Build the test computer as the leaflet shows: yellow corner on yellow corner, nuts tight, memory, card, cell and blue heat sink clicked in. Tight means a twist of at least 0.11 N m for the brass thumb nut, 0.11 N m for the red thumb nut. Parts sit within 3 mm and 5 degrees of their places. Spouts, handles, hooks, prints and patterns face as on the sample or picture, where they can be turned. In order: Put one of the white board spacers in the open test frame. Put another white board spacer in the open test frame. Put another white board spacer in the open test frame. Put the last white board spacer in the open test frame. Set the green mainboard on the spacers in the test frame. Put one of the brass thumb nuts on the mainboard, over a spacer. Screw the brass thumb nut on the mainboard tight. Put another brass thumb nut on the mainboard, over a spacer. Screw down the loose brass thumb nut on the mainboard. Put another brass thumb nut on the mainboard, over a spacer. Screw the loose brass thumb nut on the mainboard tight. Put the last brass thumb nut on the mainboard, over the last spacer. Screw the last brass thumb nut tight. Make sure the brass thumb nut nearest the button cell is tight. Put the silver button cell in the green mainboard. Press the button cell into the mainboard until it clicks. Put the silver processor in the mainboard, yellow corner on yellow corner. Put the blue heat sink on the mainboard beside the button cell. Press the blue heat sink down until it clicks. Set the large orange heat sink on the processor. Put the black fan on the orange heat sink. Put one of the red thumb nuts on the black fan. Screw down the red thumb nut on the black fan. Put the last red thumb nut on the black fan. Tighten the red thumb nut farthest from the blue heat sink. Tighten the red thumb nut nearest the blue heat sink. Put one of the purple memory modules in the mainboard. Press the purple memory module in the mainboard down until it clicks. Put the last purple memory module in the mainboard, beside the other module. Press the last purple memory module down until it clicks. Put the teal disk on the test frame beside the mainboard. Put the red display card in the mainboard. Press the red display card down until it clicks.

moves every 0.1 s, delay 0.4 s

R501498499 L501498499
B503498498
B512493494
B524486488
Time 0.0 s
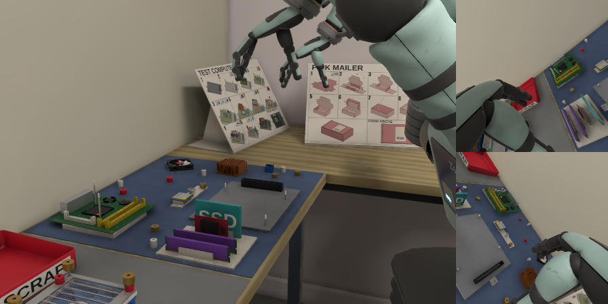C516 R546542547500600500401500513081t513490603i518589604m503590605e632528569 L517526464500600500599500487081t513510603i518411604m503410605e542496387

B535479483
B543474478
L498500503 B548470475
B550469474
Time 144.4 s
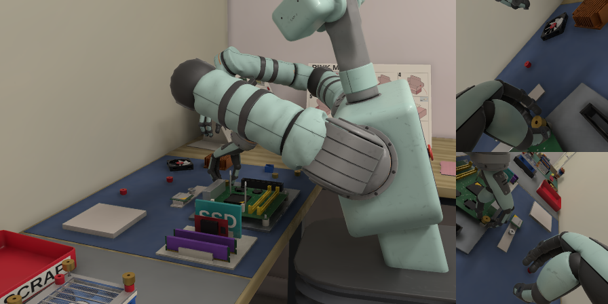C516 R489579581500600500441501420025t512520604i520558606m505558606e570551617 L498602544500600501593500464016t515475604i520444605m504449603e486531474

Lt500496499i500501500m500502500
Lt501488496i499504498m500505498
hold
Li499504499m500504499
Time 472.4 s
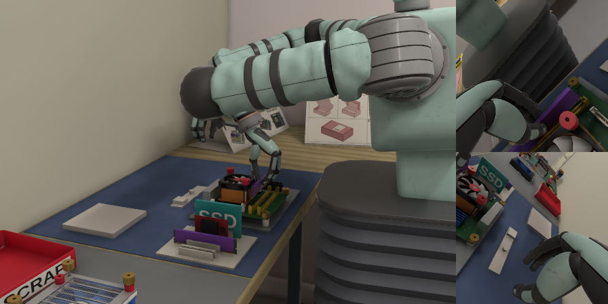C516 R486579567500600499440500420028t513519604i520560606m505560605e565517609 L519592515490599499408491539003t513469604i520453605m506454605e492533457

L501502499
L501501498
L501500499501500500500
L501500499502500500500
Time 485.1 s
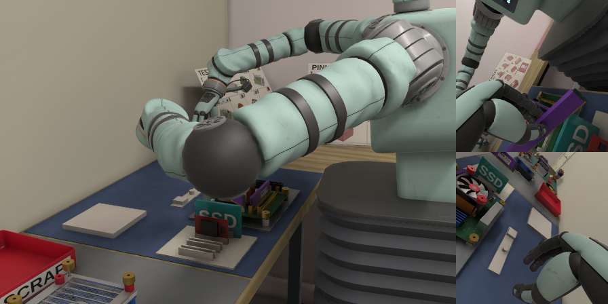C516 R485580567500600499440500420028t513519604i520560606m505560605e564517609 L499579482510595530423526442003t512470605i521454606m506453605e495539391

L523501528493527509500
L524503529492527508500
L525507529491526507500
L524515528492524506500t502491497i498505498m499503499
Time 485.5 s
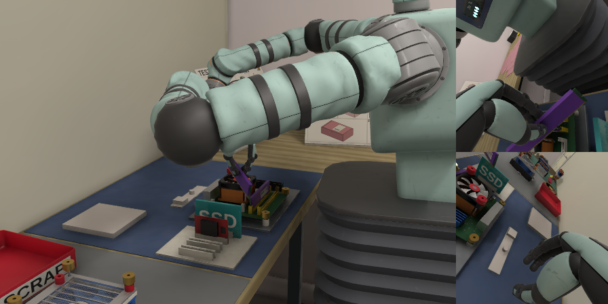C516 R485579567500600499440500420028t513519604i520560606m505560605e565517609 L508578494503599517403507476003t512470605i521454606m506453605e486535416

L521521525493521505500
L514522515495515503500
L507518506497509501500
L503510500
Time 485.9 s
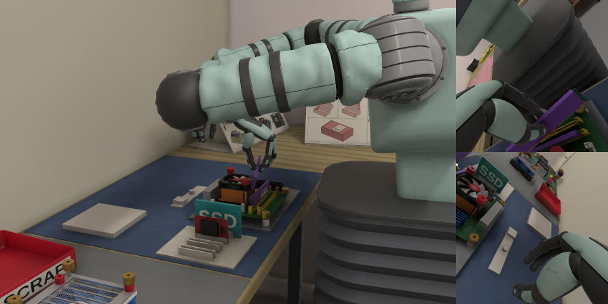C516 R485580567500600499440500420028t513519604i520560606m505560605e565517609 L519582507496600503402495517003t512470605i521454605m506453605e487531445

hold
L501498499501500501500
L501498499
hold
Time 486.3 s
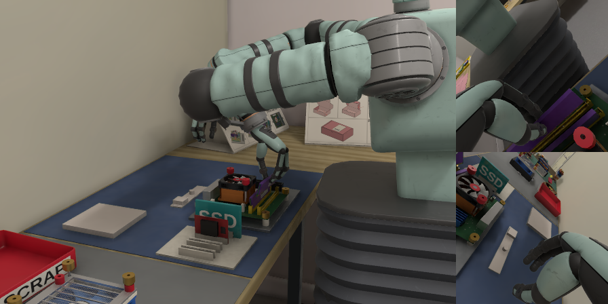C516 R486580567500600499440500420028t513519604i520560606m505560605e564517609 L524591514493600497408494538003t513470604i520454605m505453605e492535457

hold
hold
L500499498
hold
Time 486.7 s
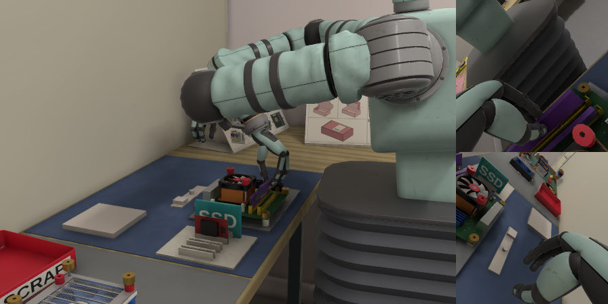C516 R486579567500600499440500420028t513519604i520560606m505560605e565517609 L524591514492600498408493538003t513470604i520454605m505453605e492534457

hold
hold
L500498498499499496500
L500498498498498493500
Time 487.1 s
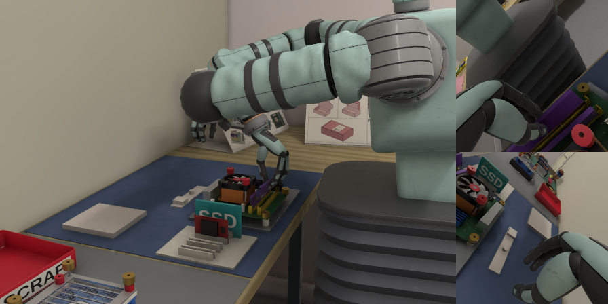C516 R485580567500600499440500420028t513519604i520560606m505560605e565517609 L523592513492600498408493538003t513470604i520454605m505453605e492535457

L499498498498498492500
L499499498498499493500
L500499499498499493500
L500498499498498493500
L500498499499499496500
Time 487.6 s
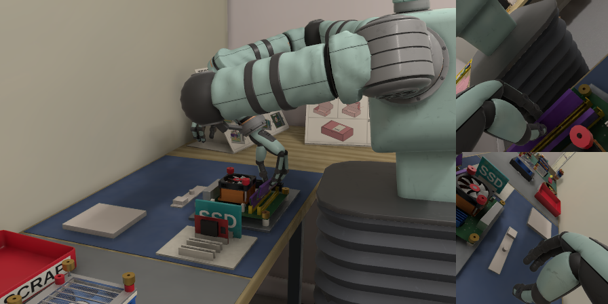C516 R485580567500600499440500420028t513519604i520560606m505560605e565517609 L523591513501600495407502536003t513470604i520454605m505453605e492536456

hold
L501499498
hold
hold
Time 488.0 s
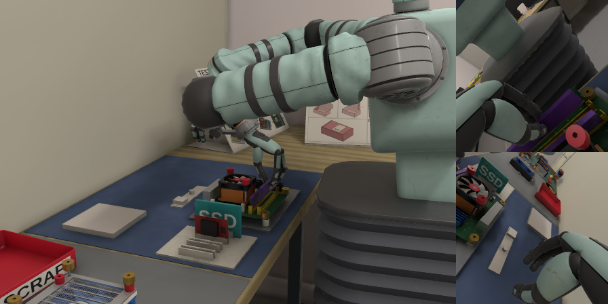C516 R485580567500600499440500420028t513519604i520560606m505560605e565517609 L523591513510599493407512534003t513470604i520454605m505453605e493537457

L501500499
L501501499
L501502499
L501503498
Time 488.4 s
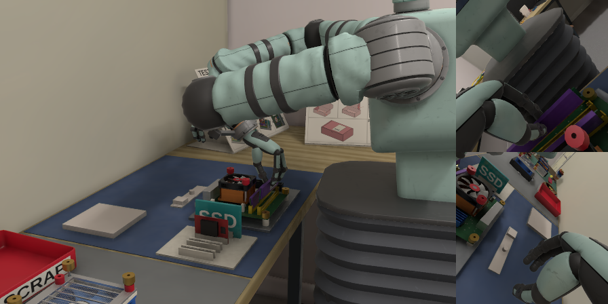C516 R485579567500600499440500420028t513519604i520560606m505560605e565517609 L523591513510599493407512534003t513470604i520454605m505453605e493537456

L501502498
L501501499
L501500499501500499500
L501500499502500499500
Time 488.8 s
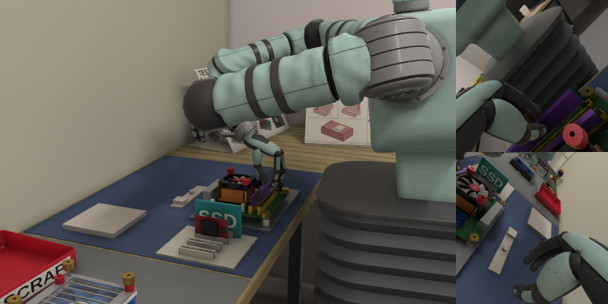C516 R485580567500600499440500420028t513519604i520560606m505560605e565517609 L523593513510599492407512534003t513470604i520454605m505453605e493538456

L500500499503500499500
L500500499503500499500
L501500498503500499500
L501500497
